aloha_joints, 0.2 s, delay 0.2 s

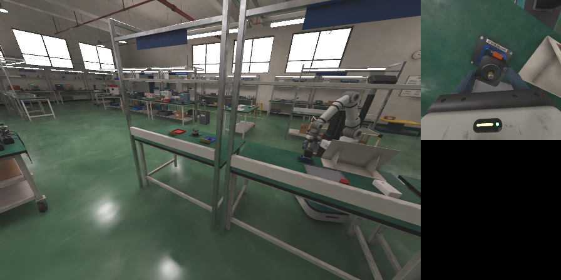R joints 71 26 113 0 41 101, 219 -455 949, 0 0 -100, -13 99 0, 75. Torso joints 517. Base. Camera 1557 -1317 1492, -93 -8 -37, -10 99 3
[1.237, 0.462, 1.971, 0.006, 0.708, 1.769, 0.69, 0.517, 0.000, 0.000, 0.000]

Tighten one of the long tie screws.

[1.237, 0.455, 1.969, 0.006, 0.716, 1.754, 0.78, 0.517, 0.000, 0.000, 0.000]
